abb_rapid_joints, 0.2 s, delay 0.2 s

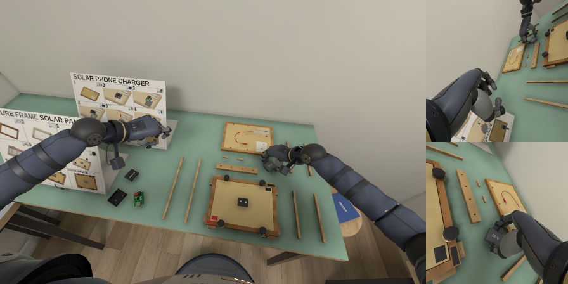R joints 30 42 -49 90 54 -47 -6, 541 -194 18, 0 0 -100, 77 64 0, 29, tips 16 26 124, 24 70 125, 7 70 125, -9 41 58, -21 40 52. L joints 16 64 -27 120 67 -41 -19, 494 231 190, 33 -9 -94, -57 78 -27, 10, tips 18 -29 106, 18 -65 107, 7 -43 74, -10 -40 66, -21 -39 59. Torso joints 792. Base. Camera 125 8 677, 62 6 -79, 10 -99 0
T_ROB_R: MoveAbsJ [30.1,42.0,-49.2,90.4,53.6,-47.1,-6.5], vmax, fine, tool0;
T_ROB_R: g_MoveTo 28.8;
T_ROB_R: Set_thumb [15.6,25.9,123.8];
T_ROB_R: Set_index [24.0,69.6,125.1];
T_ROB_R: Set_middle [6.7,69.6,124.6];
T_ROB_R: Set_ring [-9.5,40.9,57.6];
T_ROB_R: Set_little [-21.4,40.4,52.1];
T_ROB_L: MoveAbsJ [15.9,64.1,-26.9,120.2,67.5,-40.9,-19.0], vmax, fine, tool0;
T_ROB_L: g_MoveTo 10.2;
T_ROB_L: Set_thumb [17.6,-28.6,106.4];
T_ROB_L: Set_index [17.7,-64.6,107.4];
T_ROB_L: Set_middle [6.7,-43.1,73.9];
T_ROB_L: Set_ring [-9.9,-39.9,66.0];
T_ROB_L: Set_little [-21.5,-38.7,59.4];
Set_torso [792.3];
Set_base [0.0,0.0,0.0];

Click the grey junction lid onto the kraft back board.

T_ROB_R: MoveAbsJ [30.9,43.5,-48.2,94.8,53.0,-50.4,-3.2], vmax, fine, tool0;
T_ROB_R: g_MoveTo 14.0;
T_ROB_R: Set_thumb [17.3,44.8,118.2];
T_ROB_R: Set_index [22.6,59.7,122.2];
T_ROB_R: Set_middle [6.2,60.6,121.3];
T_ROB_R: Set_ring [-10.5,41.9,56.6];
T_ROB_R: Set_little [-21.1,40.6,51.8];
T_ROB_L: g_MoveTo 10.1;
T_ROB_L: Set_thumb [17.6,-27.9,105.9];
T_ROB_L: Set_index [17.7,-64.6,107.3];
T_ROB_L: Set_middle [6.6,-43.9,73.4];
T_ROB_L: Set_ring [-9.9,-40.4,65.4];
T_ROB_L: Set_little [-21.1,-39.2,59.2];
Set_base [-0.1,0.0,0.0];
